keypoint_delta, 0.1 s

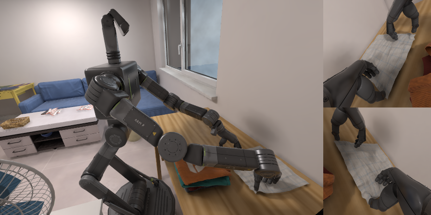R 377 568 451, 0 100 0, 76 0 65, 52, tips 15 13 124, 21 80 126, 4 80 125, -13 81 122, -28 83 109. L 331 568 655, 0 100 0, -95 0 31, 52, tips 15 -13 125, 21 -80 126, 4 -80 125, -12 -81 121, -28 -83 109. Base. Camera 1362, -3 39 92, 100 7 0

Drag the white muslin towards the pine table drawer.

R500509500498501497504501503t500500500i500500500m500499500r500499500l500499500 L499509500501501500501500500t499501500i500500500m500500500r500500500l500500500 B500500500
